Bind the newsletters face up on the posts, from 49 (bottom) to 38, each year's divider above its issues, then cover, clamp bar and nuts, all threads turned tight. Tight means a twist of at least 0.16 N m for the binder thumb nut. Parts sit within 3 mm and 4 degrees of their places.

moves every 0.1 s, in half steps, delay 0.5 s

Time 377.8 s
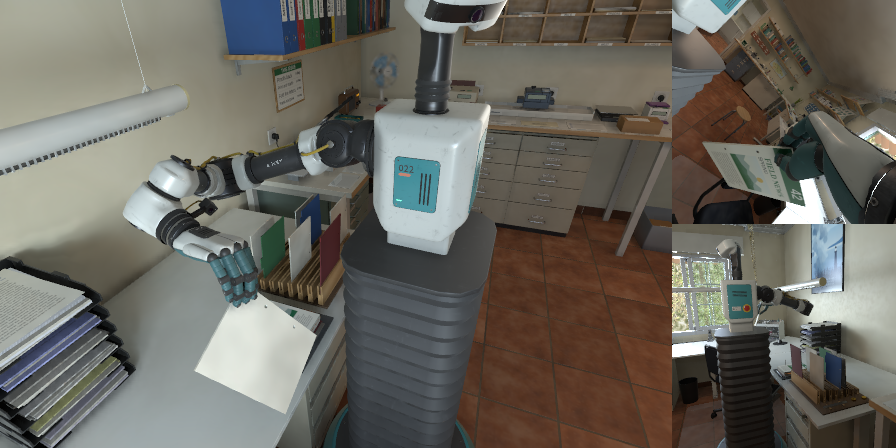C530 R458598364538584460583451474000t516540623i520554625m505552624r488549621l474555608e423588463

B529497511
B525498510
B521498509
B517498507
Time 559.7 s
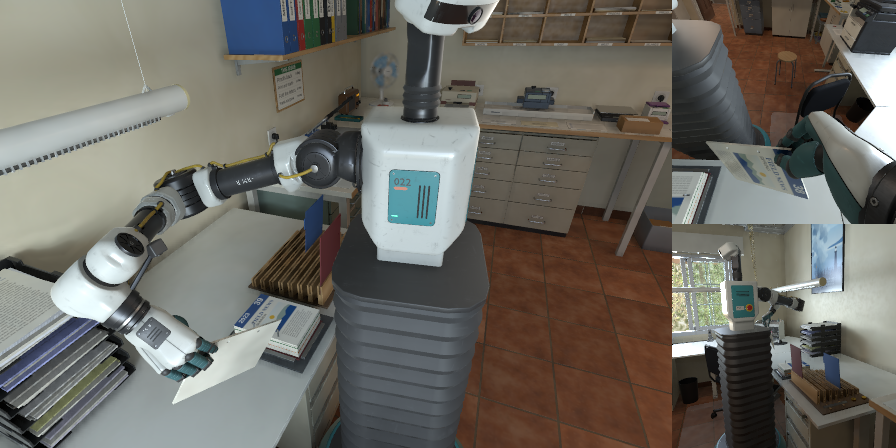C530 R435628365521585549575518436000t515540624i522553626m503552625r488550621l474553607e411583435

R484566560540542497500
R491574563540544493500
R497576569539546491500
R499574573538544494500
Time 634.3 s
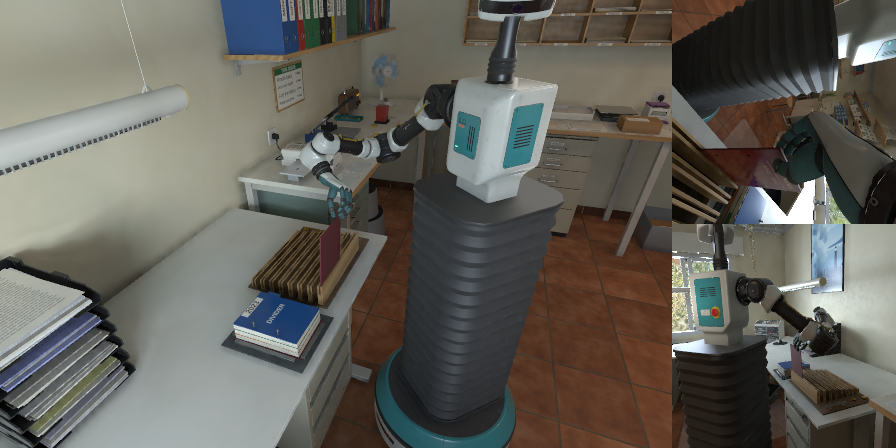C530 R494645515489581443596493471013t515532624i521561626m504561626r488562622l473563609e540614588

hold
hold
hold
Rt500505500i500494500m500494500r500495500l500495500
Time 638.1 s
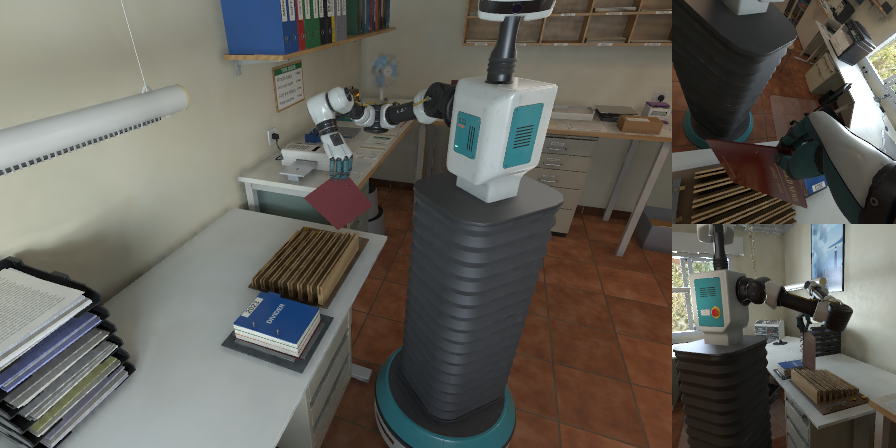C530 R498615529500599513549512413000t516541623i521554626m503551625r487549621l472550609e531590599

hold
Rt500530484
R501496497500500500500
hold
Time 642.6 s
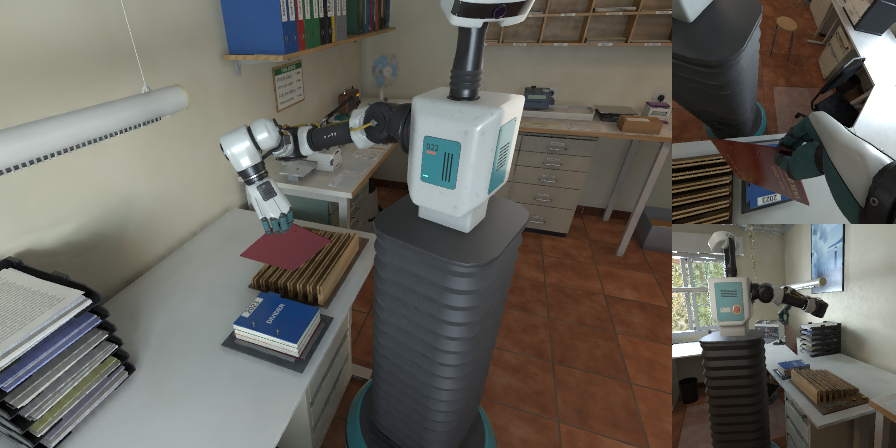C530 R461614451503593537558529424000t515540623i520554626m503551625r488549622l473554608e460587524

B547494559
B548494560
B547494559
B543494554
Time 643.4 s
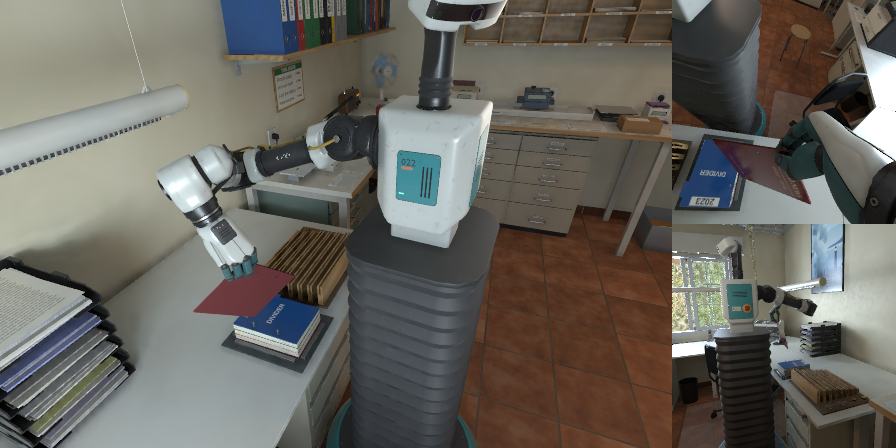C530 R445614404494593537575529440000t515540623i520554626m503552625r488549622l473554608e427589473

hold
hold
hold
hold
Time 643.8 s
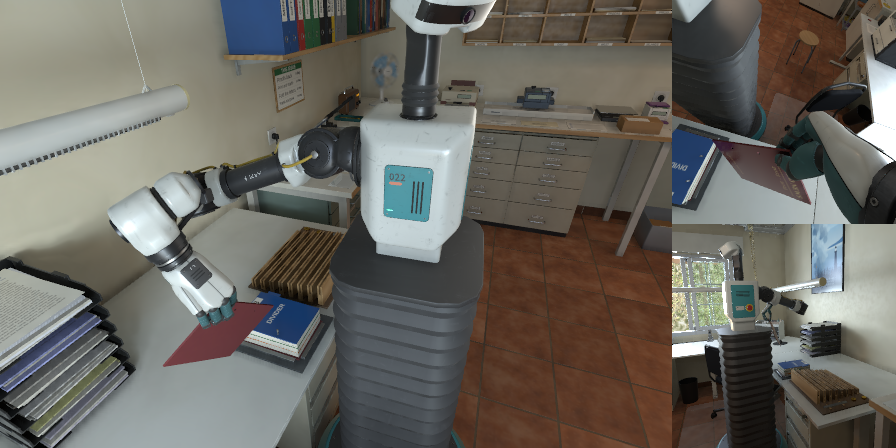C530 R442614375489593536583529452000t515540623i520554626m503552625r488549622l473554608e414588442

hold
hold
hold
hold
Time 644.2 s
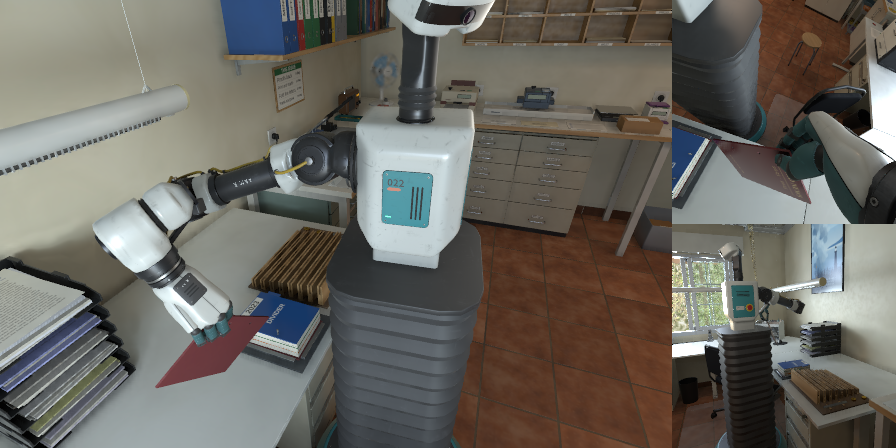C530 R442614369487593535585529455000t515540623i520554626m503552625r488549622l473554608e411587434

hold
R502502503504504500500
R497512506511510498500
R492526514519520496500
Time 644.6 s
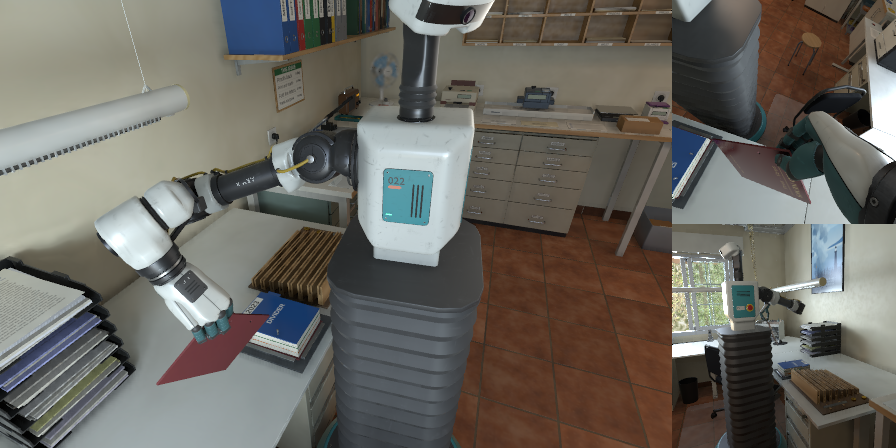C530 R442614369487593535584529455000t515540623i520554626m503552625r488549622l473554608e411588434

R487536522526528496500
R483546531533536497500
R482552536537540497500
R480556542540542497500
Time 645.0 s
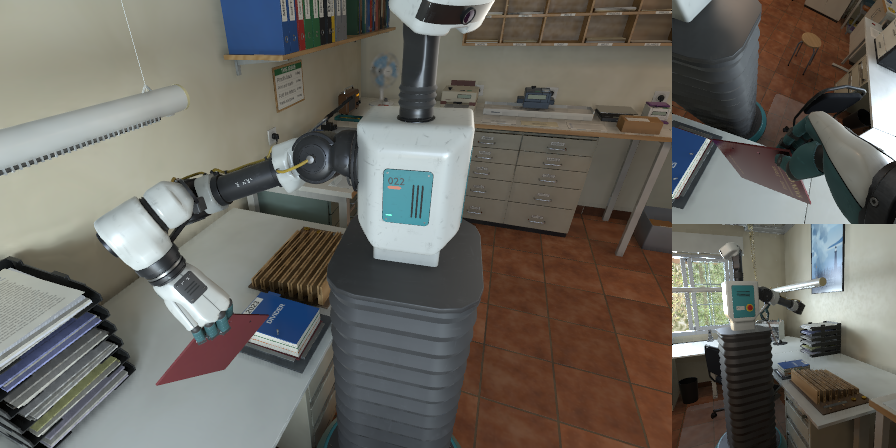C530 R442614369488593536584529454000t515540623i520554626m503552625r488549622l473554608e411589434

R479554543541542499500
R478554545543542502500
R480554549544542504500
R478552553542542505500
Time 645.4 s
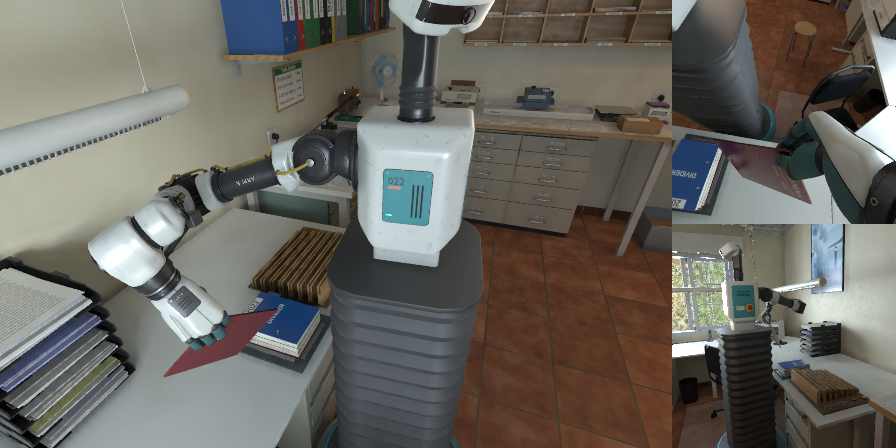C530 R440621374498586551576535445000t515540623i520554626m503552625r488549622l473554608e411587438

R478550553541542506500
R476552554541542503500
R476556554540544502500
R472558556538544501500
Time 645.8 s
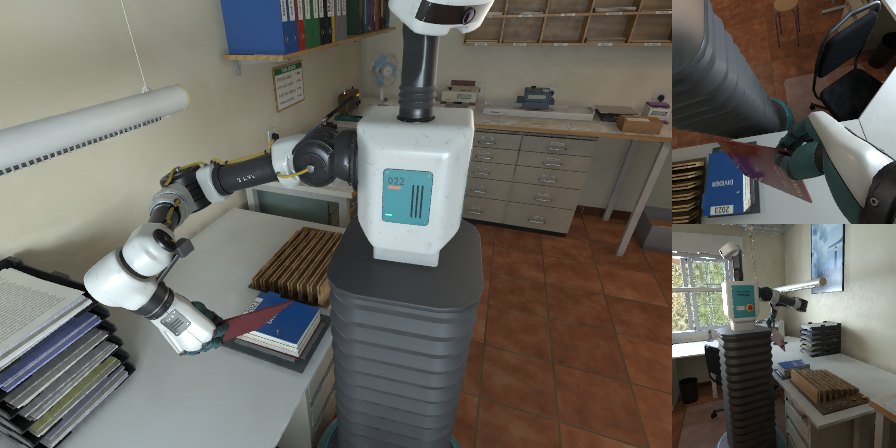C530 R436632384517568571560550438000t515540623i520554626m503552625r488549622l473554608e411584443

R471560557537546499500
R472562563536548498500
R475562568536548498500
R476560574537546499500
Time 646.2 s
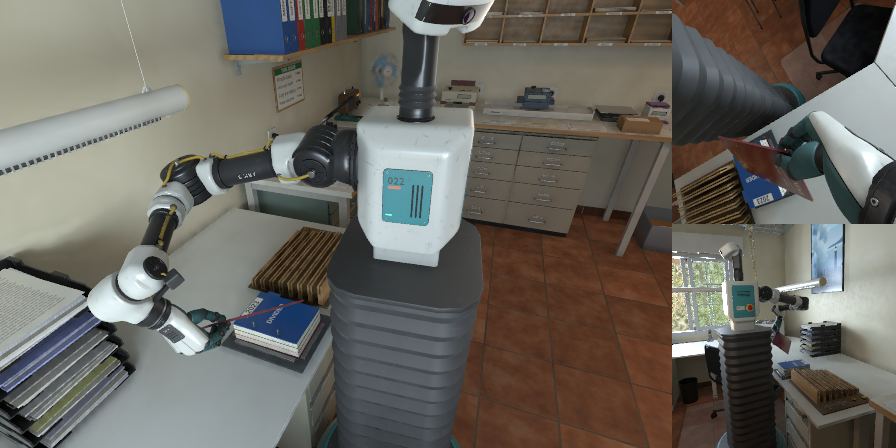C530 R432642395538547580540569440000t515540623i520554626m503552625r488549622l473554608e411581447

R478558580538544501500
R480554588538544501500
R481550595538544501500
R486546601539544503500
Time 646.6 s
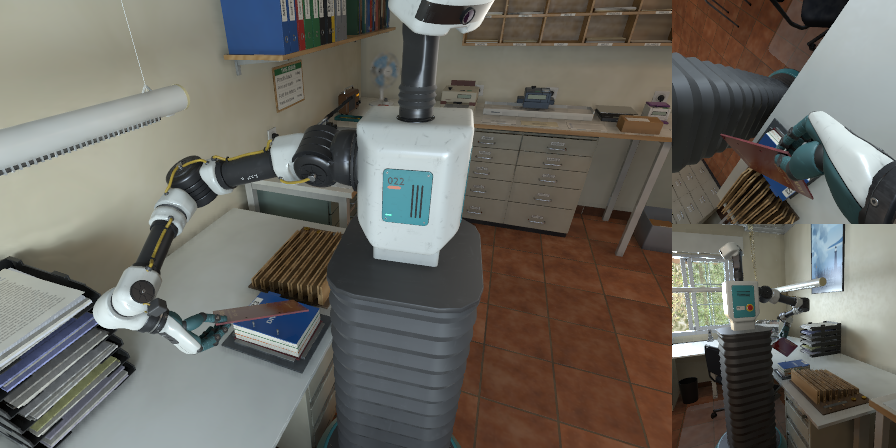C530 R427654406563526573524583450000t515540623i520554626m503551625r488549622l473554608e413583450

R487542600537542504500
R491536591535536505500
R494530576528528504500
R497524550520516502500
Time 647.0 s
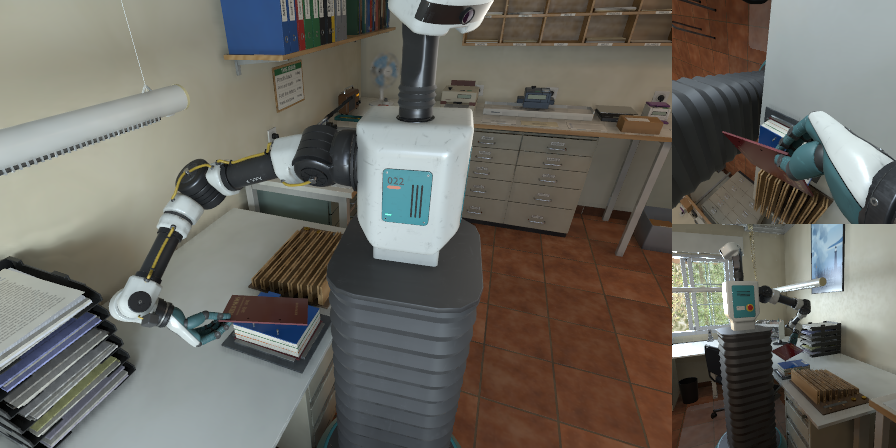C530 R423665421583510554511594466000t515540624i520554625m503551624r488549622l473554608e416587455

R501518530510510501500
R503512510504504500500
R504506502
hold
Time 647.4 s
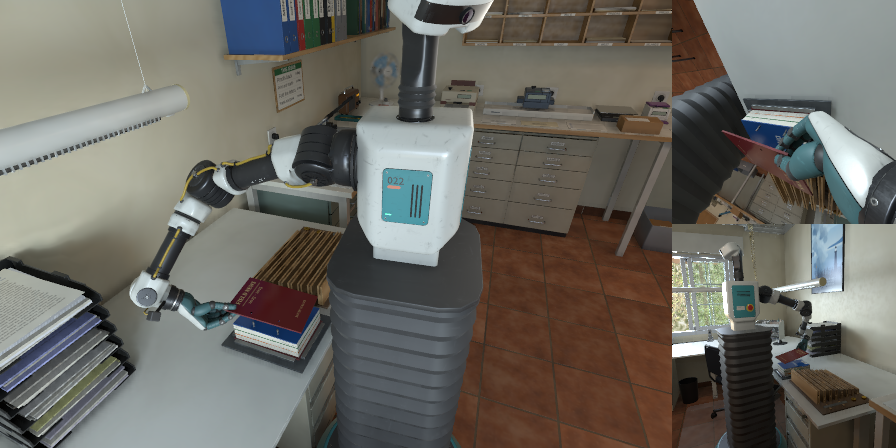C530 R421675439596501529502599489000t515539624i520553625m503551624r488549622l473554608e419590460

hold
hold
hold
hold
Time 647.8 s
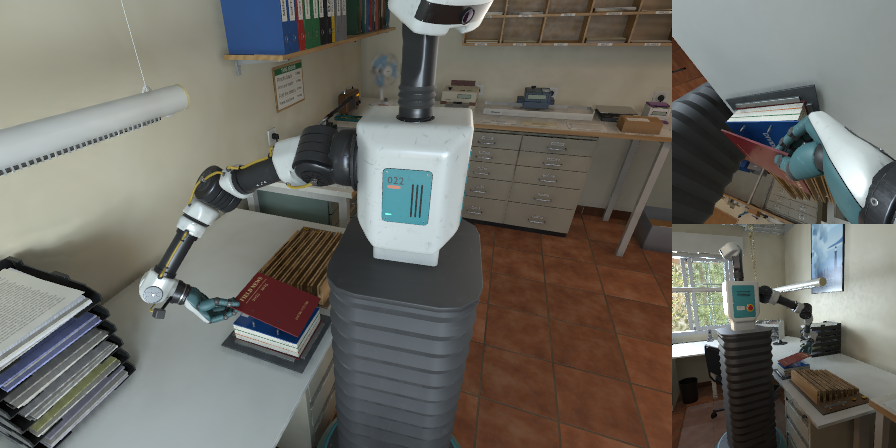C530 R420679447598500520501600498000t515539624i520553625m503551624r488549622l473554608e422595462

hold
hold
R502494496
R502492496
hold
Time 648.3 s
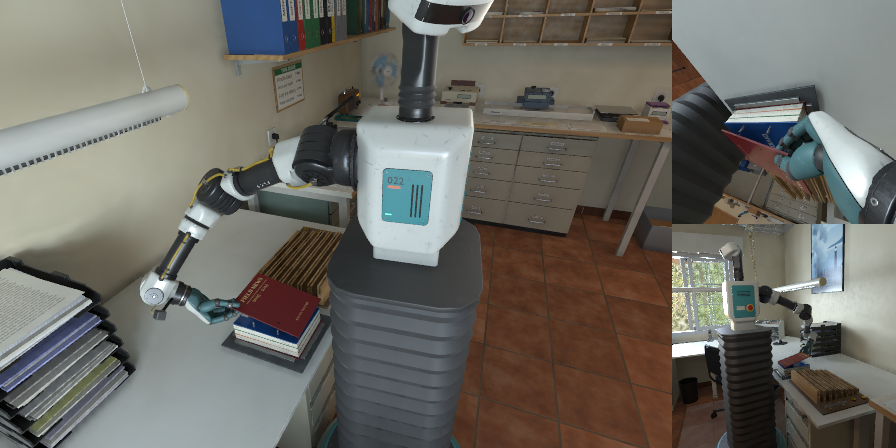C530 R420680447598500520501600498000t515539624i520553625m503551624r488549622l473554608e423596462

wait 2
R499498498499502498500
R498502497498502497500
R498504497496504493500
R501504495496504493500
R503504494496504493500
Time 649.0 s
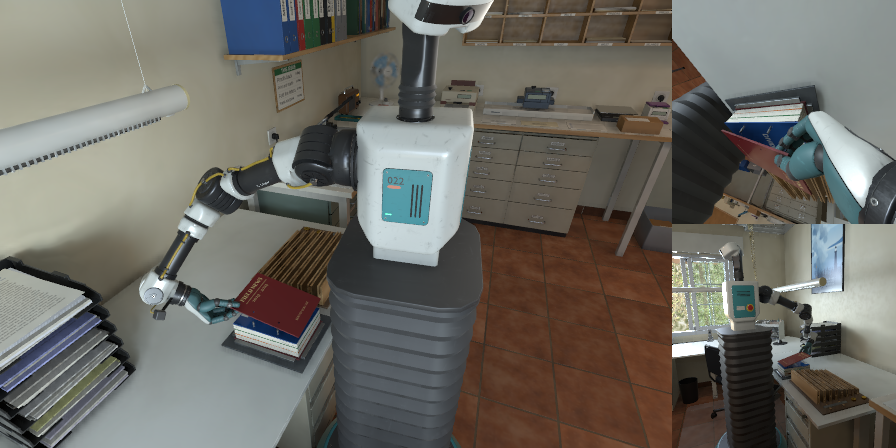C530 R420680446598500520501600498000t515539624i520553625m503551624r488549622l473554608e422595462

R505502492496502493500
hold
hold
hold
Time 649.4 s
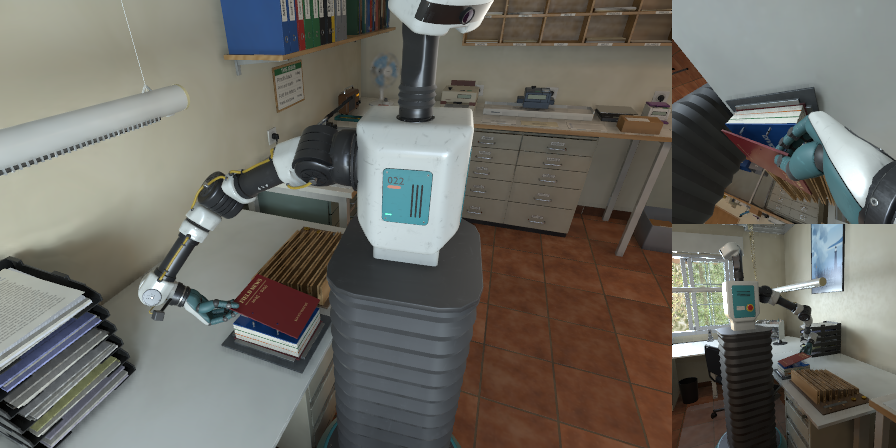C530 R419681446598498519503600497000t515539624i520553625m503551624r488549622l473554608e424599461

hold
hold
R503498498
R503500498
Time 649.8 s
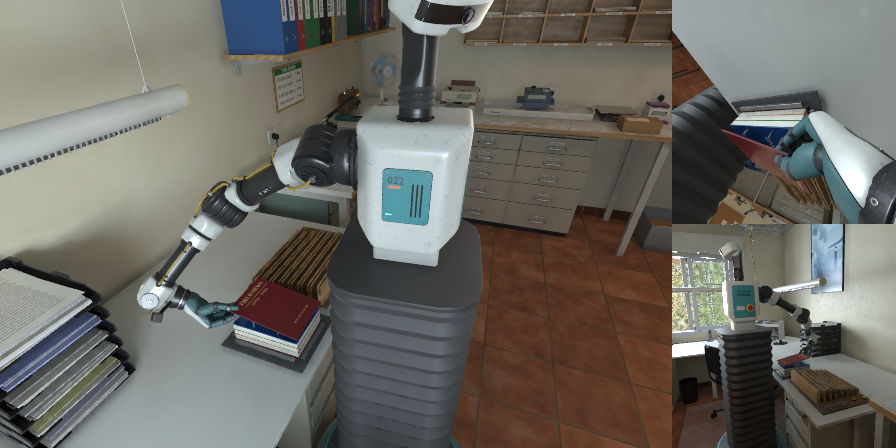C530 R419682445598495517507600494000t515539624i520553625m503551624r488549622l473554608e425604459

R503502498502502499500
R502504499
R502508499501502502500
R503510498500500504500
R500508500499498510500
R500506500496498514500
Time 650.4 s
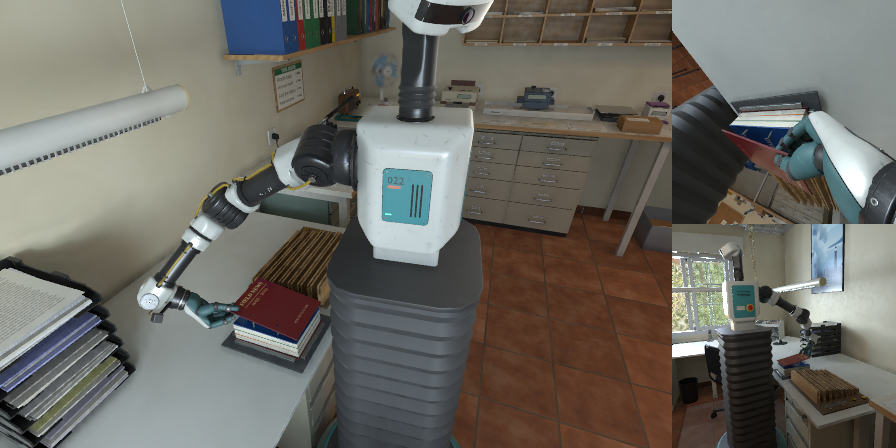C530 R419682445598495517506600494000t515539624i520553625m503551624r488549622l473554608e426604459

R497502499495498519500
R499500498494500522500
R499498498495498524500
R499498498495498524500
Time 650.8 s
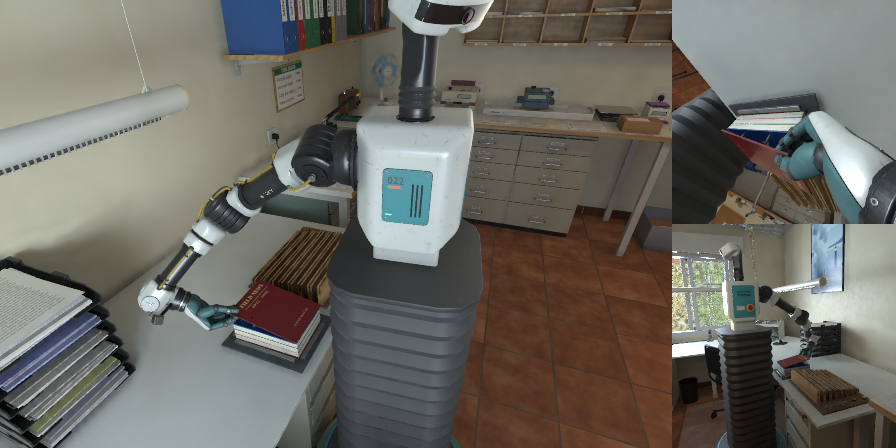C530 R419685445599496516505600494000t515539624i520553625m503551624r488549622l473554608e427607457

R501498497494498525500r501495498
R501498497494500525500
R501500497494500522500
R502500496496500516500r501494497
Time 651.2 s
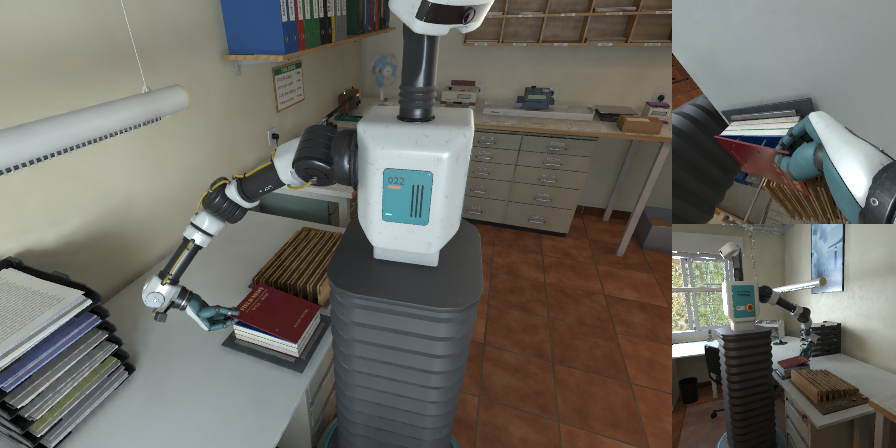C530 R419687446598508517494599491000t514540623i520553625m503552625r488550622l473554608e425600462

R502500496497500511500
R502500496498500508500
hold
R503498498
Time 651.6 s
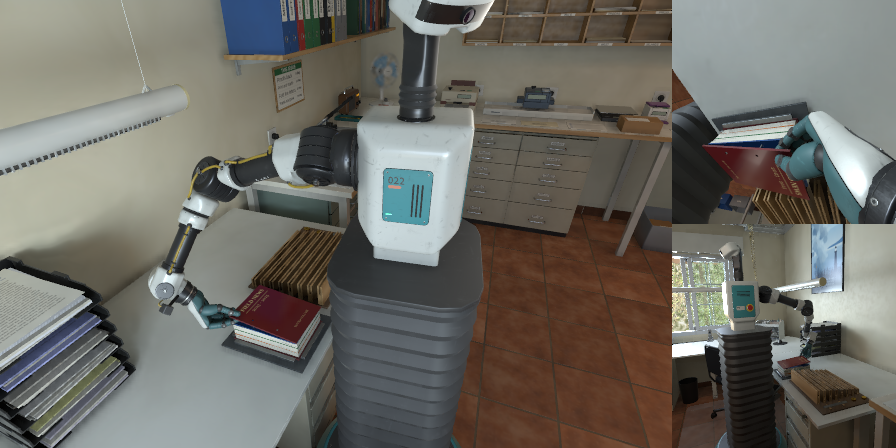C530 R419688446596524518478597487000t514540623i520553625m503552625r488551623l473554608e420587464

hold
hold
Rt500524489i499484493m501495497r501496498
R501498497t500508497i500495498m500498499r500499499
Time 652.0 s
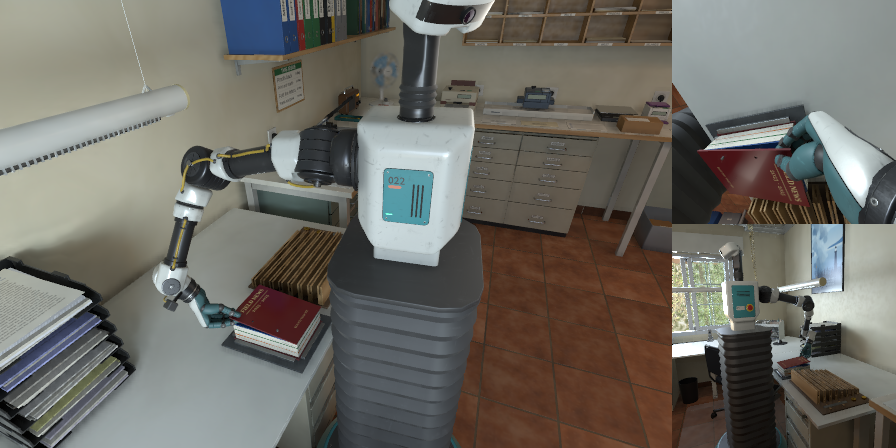C530 R419689445593532517471594485000t514539623i520553625m503551625r488550622l473554608e416580462

R496500500t500499500i501501500m500501500r500501500l500501500
R488500503499500503500t500497500i503504500m500504500r500503500l500503500
R476502507t500496500i501506500m500506500r500504500l500506500
R469498511t500488500i500514500m499517500r500513500l498512501
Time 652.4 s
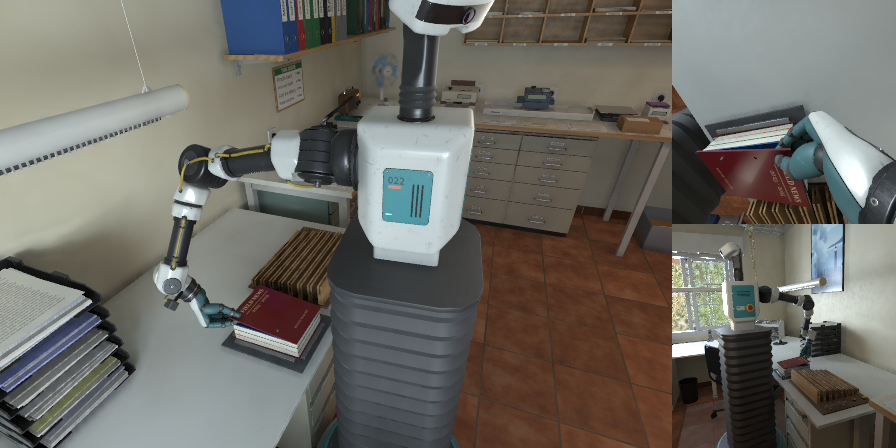C530 R419689445593533517470594485000t514539623i520553625m503551625r488550622l473554608e416579462

R464492514t500490500i500512500m500517500l499512501
R462484518503500501500t500494500m501512500r500508499
R454476525509504504500i501503500m501502500r500507499
R447470531516508507500i501500500r500505500
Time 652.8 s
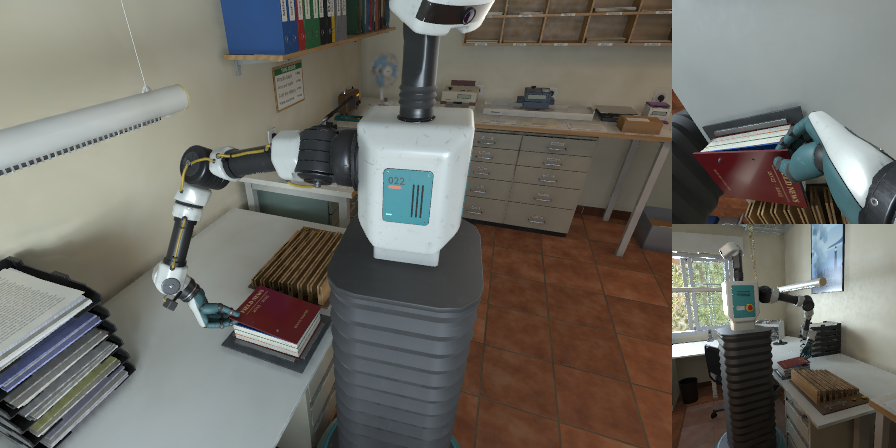C530 R417689446593534517469594484004t514536624i520555625m503553625r488552622l473556608e416580462

R436464540524514514500
R428462547532518518500m500499500
R421460551539522523500
R420460554541524527500
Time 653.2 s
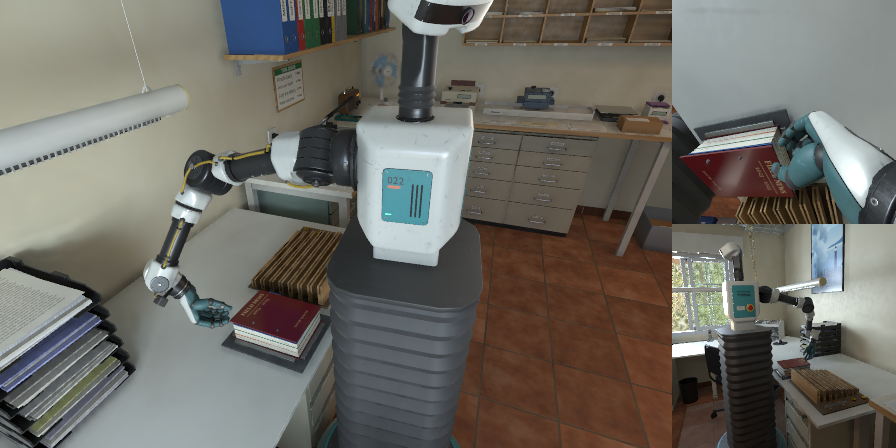C530 R409688449592534517468594485028t514526624i520568625m504570625r488564622l472569609e418583463

R421460556542524528500
R425460558542524528500
R435460552538522524500
R452464545531520521500
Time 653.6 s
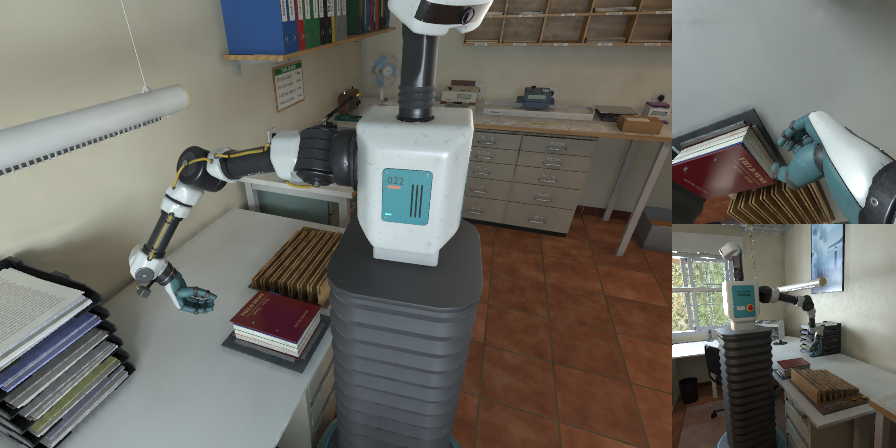C530 R396683458591540514459591505027t514526624i521568625m504568625r488568622l472569609e415580460

R468470533524516516500
R483478522518510510500
R496486509
R505492501504502502500
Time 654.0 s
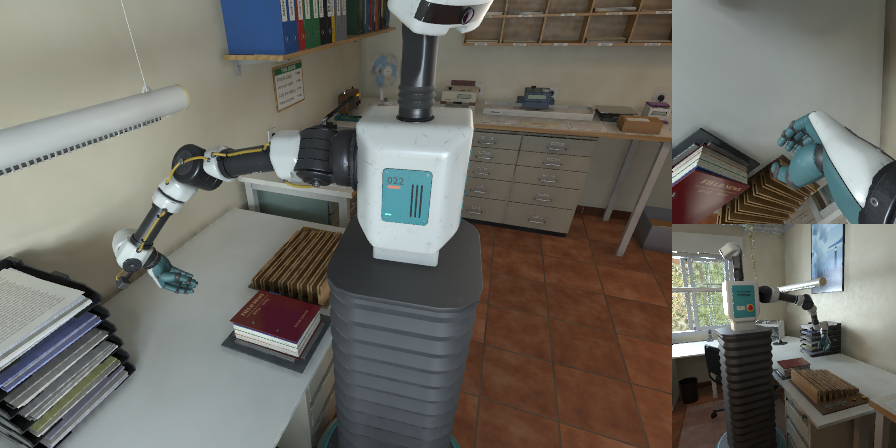C530 R379677469584552513447576537026t514526624i521568625m504568625r488568622l472569609e414578458

R508492498501500502500
hold
hold
hold
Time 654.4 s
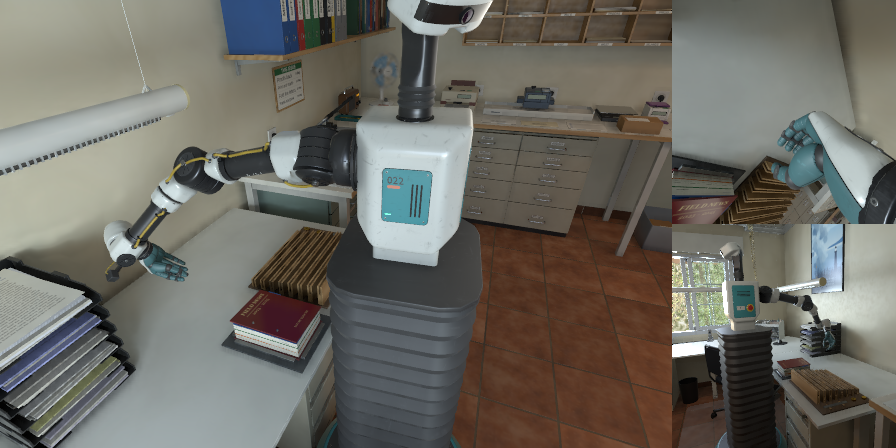C530 R372673476580558513445564553026t514526624i521568625m504568625r488568622l472569609e414580458

hold
hold
R510492497
hold
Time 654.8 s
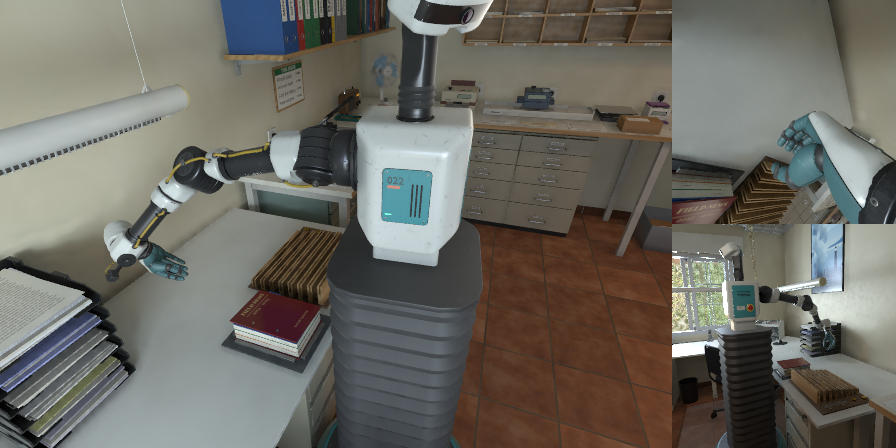C530 R372673476580559513445564554026t514526624i521568625m504568625r488568622l472569609e414579458

R510492497
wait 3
R511492496498494497500t501504500i500496500m500496500r500495500l500495500
R517492493495488491500
R524494486489480486500i500496500m500496500r500494500
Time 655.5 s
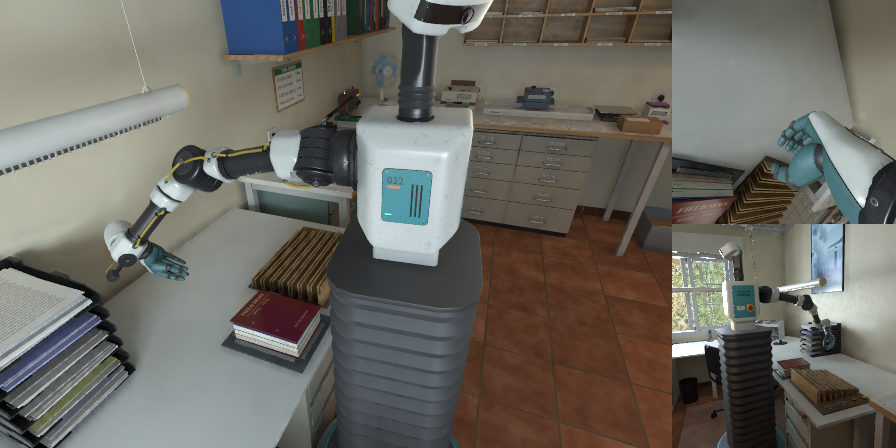C530 R372673476580559513445564554026t514526624i521568625m504568625r488568622l472569609e414578458

R531498482486474480500t500503500i500496500m500496500
R539498479480464474500t500499500i499500500m500501500
R543498479477458469500t500507498i499497499m500499499
R545496478476454468500t500502500i500499500m500499500
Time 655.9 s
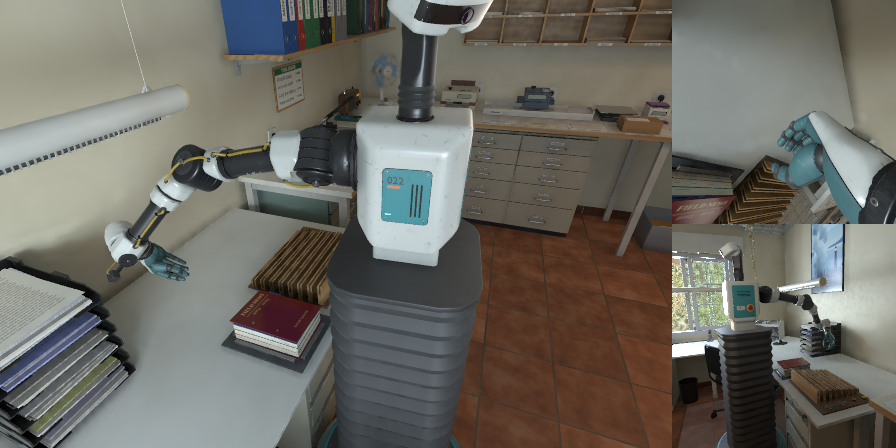C530 R373673476581557515444565552023t515528624i521566625m504566625r488566622l472567609e414578457

R545498478475456469500t500507499i500496500m500497500
R543496479475456469500t501513496i500492498m500496499
R544496481472456468500t500497501i500501500m500501500
R543496482472456468500t500494502i500503501m500501501
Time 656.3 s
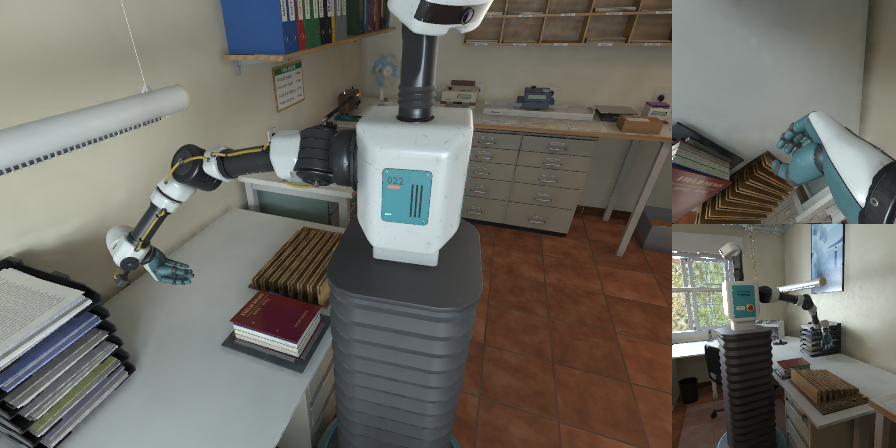C530 R378673473584548525446578533017t515530624i521563625m504563625r488561622l472564609e414578457

R542496485473458470500
R541496483470458469500
R542494485470458469500
R539494484470458469500
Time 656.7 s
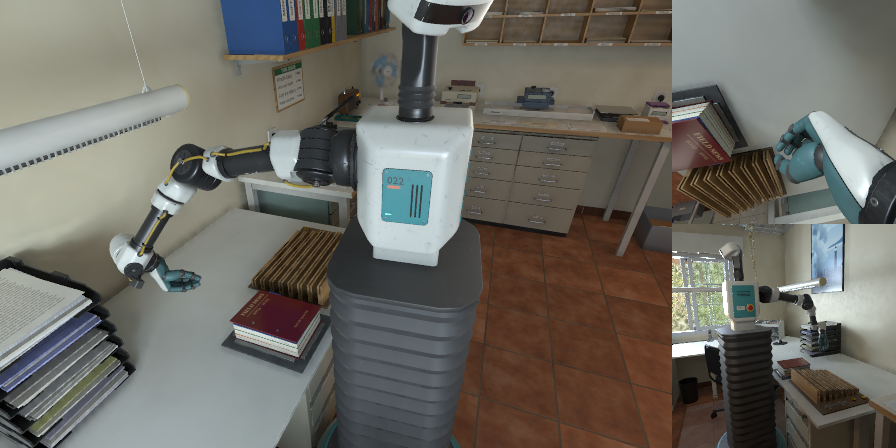C530 R386674470583535544459591503002t516541621i521556624m504560624r488561622l472564609e414577457

R540494486470458469500
R539496487468460470500
R539496487468460470500
R539496487467462471500
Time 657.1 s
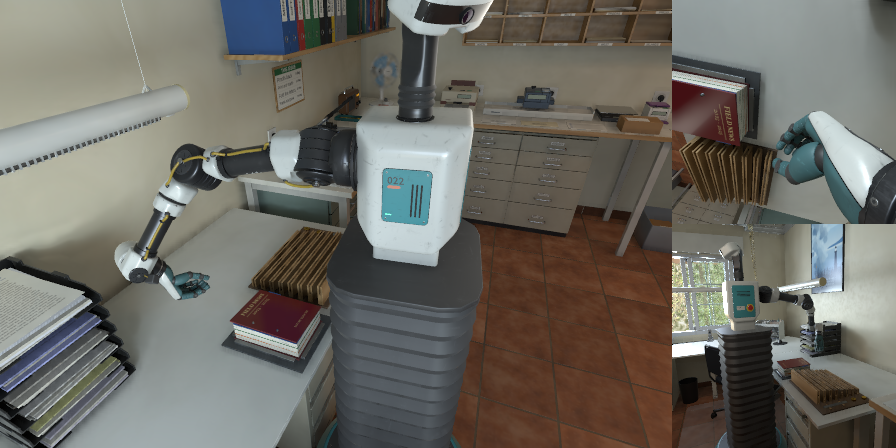C530 R393674467574529561483596476013t515533624i521561626m504561625r488561622l472564609e414577457

R537496488467462471500
R537494488466462469500
R538496485466462469500
R538496485464462470500
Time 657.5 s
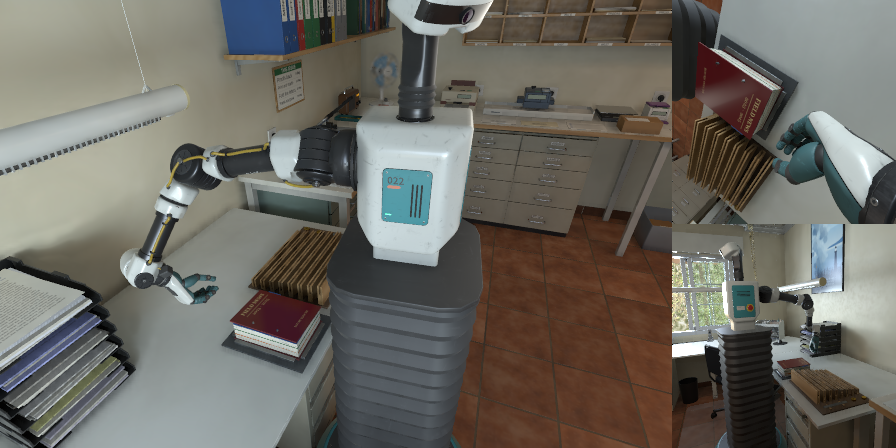C530 R399674465560529574512589455013t515533624i521561626m504561625r488561622l472564609e414577457

R536496486462464471500
R537496488462464471500
R538496485461464470500
R539496484461466470500
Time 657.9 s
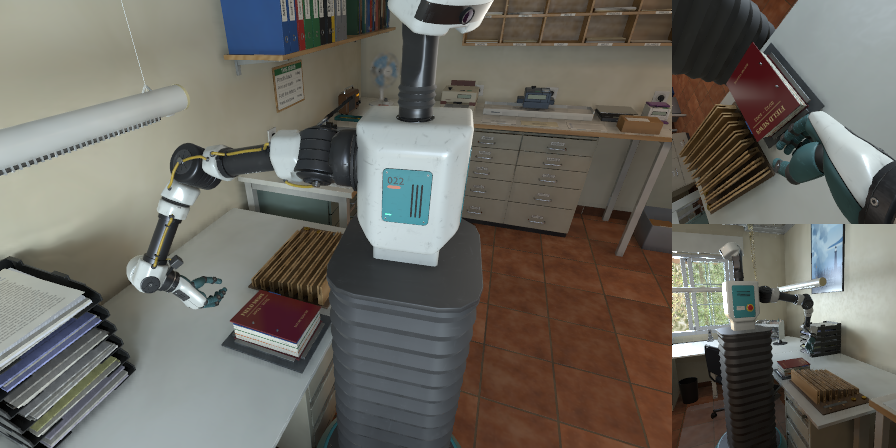C530 R405675463546536581543571444013t515533624i521561626m504561625r488561622l472564609e413577457

R539496484461466470500
R540496486461466470500
R539496487464466470500
R538498489466468474500
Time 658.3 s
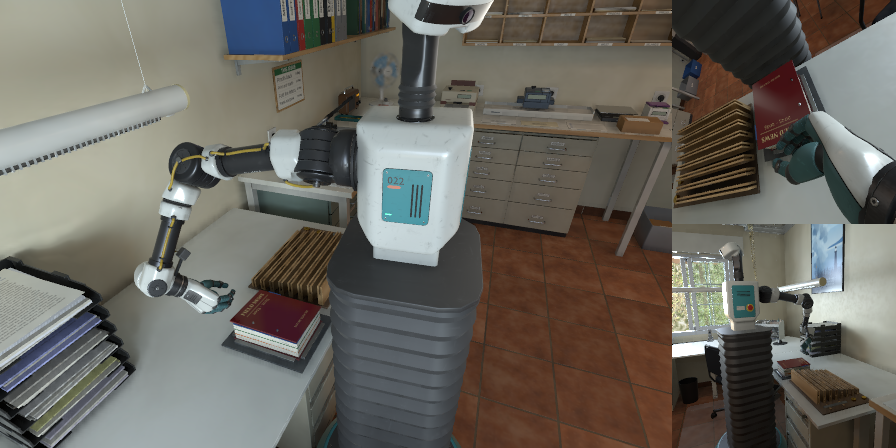C530 R412676461534549580569545443013t515533624i521561626m504561625r488561622l472564609e413576457

R538498489467468475500
R539500491470466476500
R537500492471466478500
R537500492471466478500
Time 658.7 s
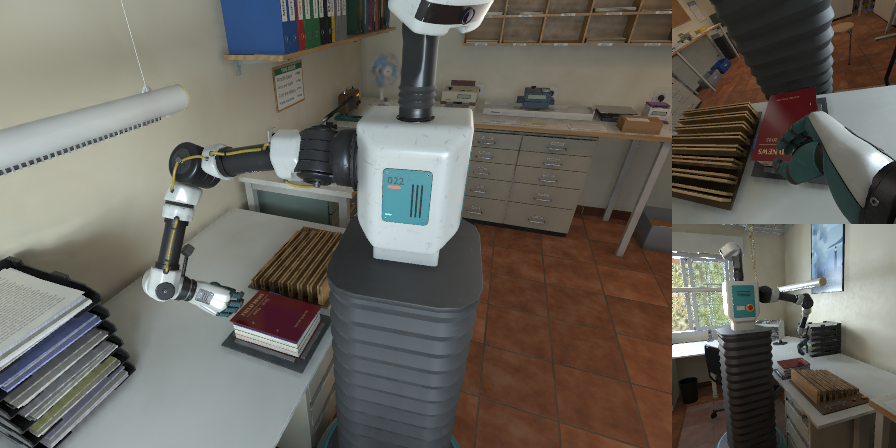C530 R419677457527564572588514454013t515533624i521561626m504561625r488561622l472564609e413576457

R533500490471466478500
R535500489471466478500
R535500489471468478500
R535498489471468478500
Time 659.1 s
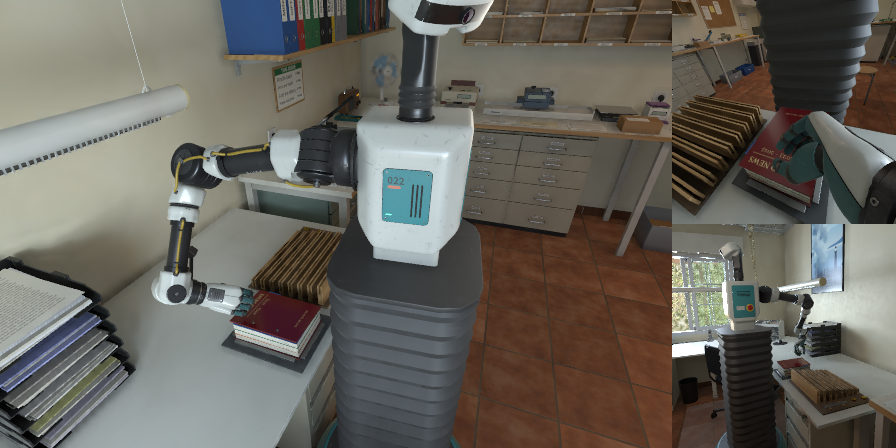C530 R426678455524574563596490475013t515533624i521561626m504561625r488561622l472564609e414577458

R536498486470468476500
R536496486470466476500
R536496486470468476500
R535496484471470478500
